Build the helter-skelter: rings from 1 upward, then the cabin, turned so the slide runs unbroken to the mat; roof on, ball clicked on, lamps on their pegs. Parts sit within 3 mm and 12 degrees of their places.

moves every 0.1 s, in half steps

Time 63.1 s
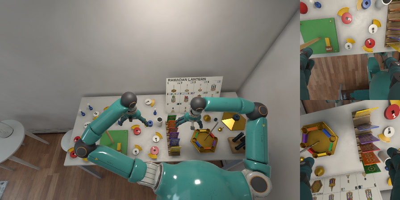C555 R554714352499600500401499513126t500425646i512574647m488574647e627667347 L474700349500600501599500487126t500575645i512426647m488426647e422676308

hold
B496503505
B485509518
B472517534
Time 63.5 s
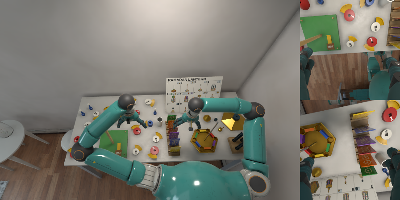C555 R548714350499600499400499510126t500425646i512574647m488574647e624667346 L469700343499600500600501491126t500575645i512426647m488426647e419676303

B462523545
B459525548
B464522543
B476515530
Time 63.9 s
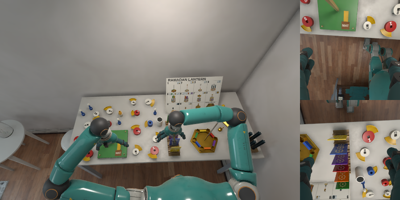C555 R524713331500600500400500496126t500425646i512574647m488574647e600667340 L445700314500600501600500504126t500575645i512426647m488426647e403676270

B490506513
B499503502
B502505498
B502511499
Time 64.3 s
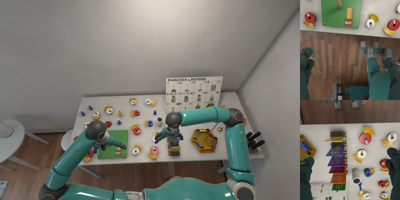C555 R522714331499600500400499495126t500425646i512574647m488574647e595667339 L444700314499600501600501505126t500575645i512426647m488426647e399676264

B501517500
B500522500
B500525500
B500529500
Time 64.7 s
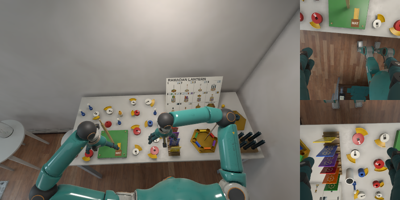C555 R512714331499600500400499495126t500425646i512574647m488574647e586667338 L434700313499600501600501505126t500575645i512426647m488426647e391676264

B501532500
B501534499
B501536499
B501537499
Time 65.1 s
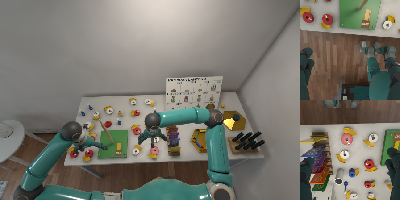C555 R497714330499600500400499496126t500425646i512574647m488574647e572667338 L419700313499600501600501505126t500575645i512426647m488426647e376676264

B501537500
B501537500
B501537500
B501536499
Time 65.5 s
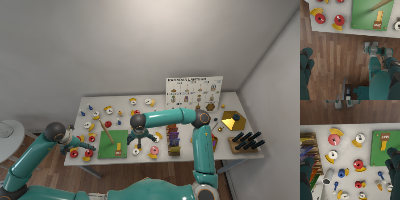C555 R481714330499600500400499496126t500425646i512574647m488574647e556667337 L402700312500600501600500505126t500575645i512426647m488426647e360676263

B501533499
B501530500
B500527500
B500524500
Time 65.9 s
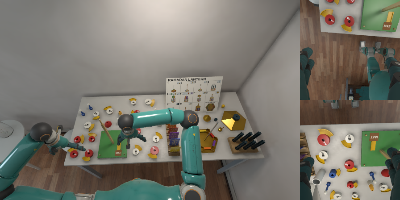C555 R468714329500600500400500496126t500425646i512574647m488574647e543667337 L390700312500600501600500505126t500575645i512426647m488426647e347676263

B500520500
B501515500
B501510499
B500505500
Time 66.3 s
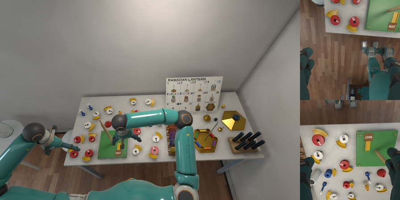C555 R462714329500600500400500496126t500425646i512574647m488574647e536667337 L384700312500600501600500505126t500575645i512426647m488426647e340676263

hold
hold
hold
hold
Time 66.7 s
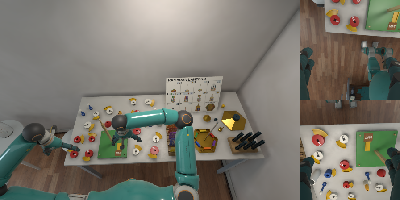C555 R462714329499600500400499496126t500425646i512574647m488574647e536667337 L384700312500600501600500505126t500575645i512426647m488426647e340676263

hold
hold
hold
R520520501506516499500t500508500i500492500m500492500
R545542500515532499500t500512500i500488500m500488500
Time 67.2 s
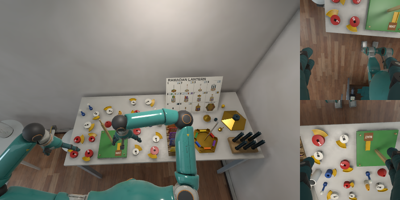C555 R464715329500600502400500500126t500426646i512572647m488572647e537667337 L384700312500600501600500505126t500575645i512426647m488426647e340676263

R566558499523544499500t500511500i500489500m500489500
R576568500526554496500t500509499i500490499m500490499
R578574500527558492500t500507500i500489500m500489500
R578576500525560490500t500506500i500489500m500489500
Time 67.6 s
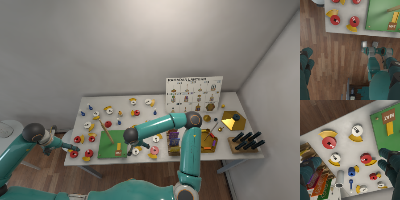C555 R479729329507598519407499537101t500440646i512557647m488557647e547669336 L384700312500600501600500505126t500575645i512426647m488426647e340676263

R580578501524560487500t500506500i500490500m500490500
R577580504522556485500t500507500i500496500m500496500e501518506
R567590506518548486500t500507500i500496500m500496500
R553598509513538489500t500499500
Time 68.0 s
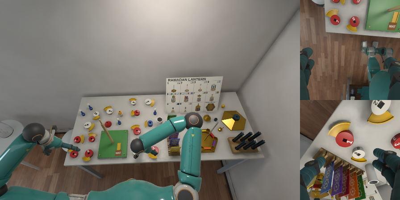C555 R496747330526593527429499571085t500447646i512549647m488549647e549674337 L384700312500600501600500505126t500575645i512426647m488426647e340676263

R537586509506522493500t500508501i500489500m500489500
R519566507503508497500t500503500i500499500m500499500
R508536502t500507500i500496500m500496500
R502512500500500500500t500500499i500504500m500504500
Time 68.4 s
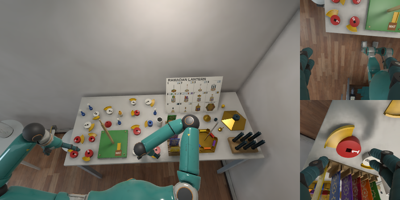C555 R501762332532591527437499578075t500452646i512544647m488544647e548683340 L384700312500600501600500505126t500575645i512426647m488426647e340676263

hold
hold
R526500504500506500500
R549500510500512500500
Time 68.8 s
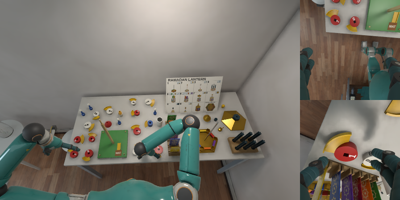C555 R503762332533591527438499579078t500451646i512547647m488547647e550683339 L384700312500600501600500505126t500575645i512426647m488426647e340676263

R539500507500510500500
hold
hold
hold
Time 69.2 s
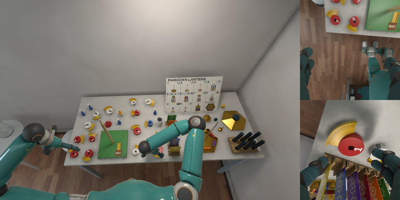C555 R508762333534591525442499581078t500451645i512547647m488547647e556683338 L384700312500600501600500505126t500575645i512426647m488426647e340676263

R505524503t500504500i500496500m500496500
R509548506t500508500i500495500m500495500
R507550506t500504500i500497500m500497500e499530504
R501536502t500509500i500494500m500494500e499520504
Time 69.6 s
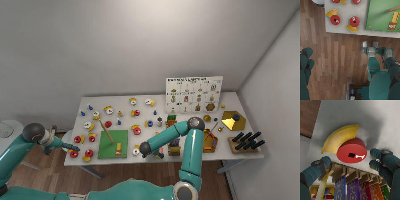C555 R510770334534591525442499581069t500457646i512543647m488543647e556688339 L384700312499600501600500505126t500575645i512426647m488426647e340676263

R500520500t500499500i500500499m500500499e498512501
Re498504501
Ri500502500m500502500
hold
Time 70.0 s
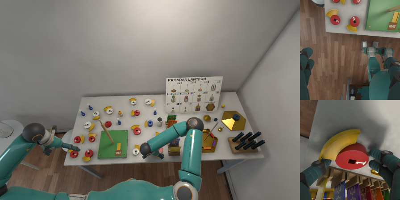C555 R510772334534591525442499581069t500457646i512542646m488542646e555690339 L384700312500600501600500505126t500575645i512426647m488426647e340676263

hold
hold
R500502500
R500504500
R500506500
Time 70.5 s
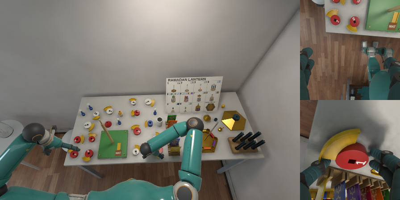C555 R510772334534591525442499581070t500456646i512543647m488543647e555690339 L384700312500600501600500505126t500575645i512426647m488426647e340676263

R500506500
R500506500
R500500500
hold
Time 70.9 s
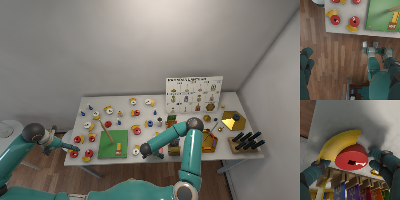C555 R510773334534591526442499581070t500456646i512543647m488543647e555690339 L384700312500600501600500505126t500575645i512426647m488426647e340676263

hold
hold
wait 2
R500500500498504500500t500505500i500495500m500495500
R500500500498506501500
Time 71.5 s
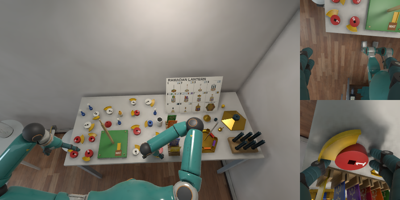C555 R510773334534591525443499582069t500457646i512543647m488543647e555690339 L384700312500600501600500505126t500575645i512426647m488426647e340676263

Rt500505500m500495500
R500500500500502500500t500505500i500495500m500495500
Rt500505500i500495500m500495500
Rt500505500i500495500m500495500
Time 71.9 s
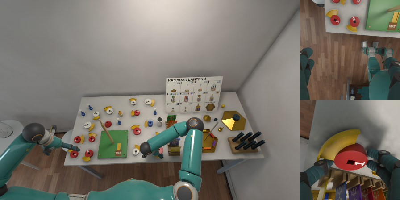C555 R510773334534591523444499583057t500463646i512537647m488537647e555690339 L384700312500600501600500505126t500575645i512426647m488426647e340676263

Rt500501500i500495500m500499500
Ri500495500
Rt500505499i500497499m500496499
Rt500514497i500492498m500490498
Rt500522494i500486497m500484497
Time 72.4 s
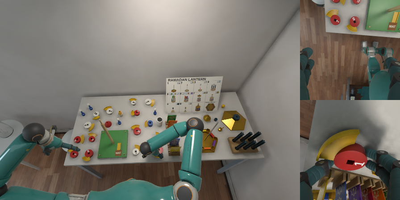C555 R510773334534591523444499583053t500465645i512534646m488535646e555690339 L384700312500600501600500505126t500575645i512426647m488426647e340676263

Rt500524494i500484497m500483497
Ri500483497m500481497
Rm500481496
R500494502
R501466502
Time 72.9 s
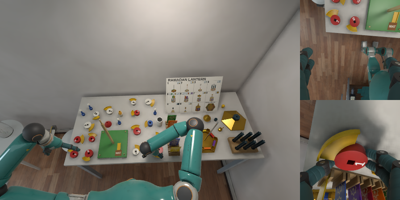C555 R510772334534591523444500583052t500466645i512534646m488535646e555690339 L384700312500600501600500505126t500575645i512426647m488426647e340676263

R502432500
R500404500500498500500
R496388501500492498500
R481388504500472498500e508422477
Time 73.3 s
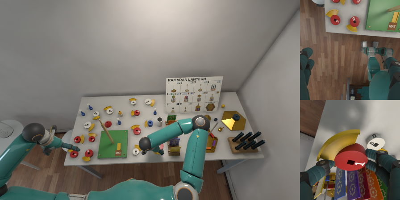C555 R509750334533591526440499580052t500466645i512534646m488535646e559678336 L384700312500600501600500505126t500575645i512426647m488426647e340676263

R466396504500450500500
R457412506500434500500
R453424507500426498500
R451430507500424498500
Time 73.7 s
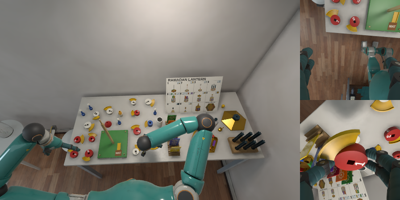C555 R499732336517591539409499542052t500466645i512534646m488535646e560666331 L384700312500600501600500505126t500575645i512426647m488426647e340676263

R451430507500424500500
R453430509500424500500e524474477
R452430511500424500500
R451430509500422500500
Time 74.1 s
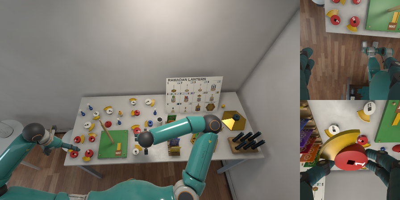C555 R488716338494591542401499486052t500466645i512534646m488535646e564661327 L384700312500600501600500505126t500575645i512426647m488426647e340676263

R451430509500422500500
R452430511500424500500
R452432511500424500500
R452432513500422500500
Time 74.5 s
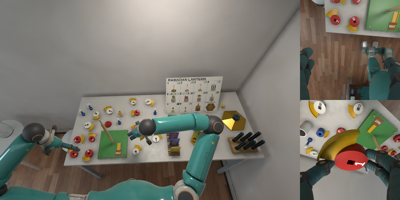C555 R477701340472591532424499435052t500466645i512534646m488535646e567662326 L384700312500600501600500505126t500575645i512426647m488426647e340676263

R450430513502422500500e481502510
R450430513502424500500
R448430510502422500500
R448432512500422500500
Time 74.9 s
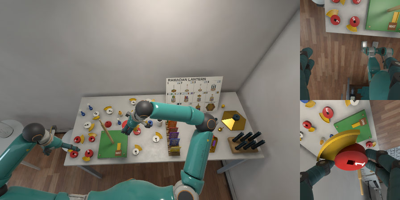C555 R466686342459590511472499404052t500466645i512534646m488535646e560663330 L384700312499600501600501505126t500575645i512426647m488426647e340676263

R443434515500424500500
R428438518502428500500e397486517
R408446517502436500500e375480507
R391466519502452500500e363482496
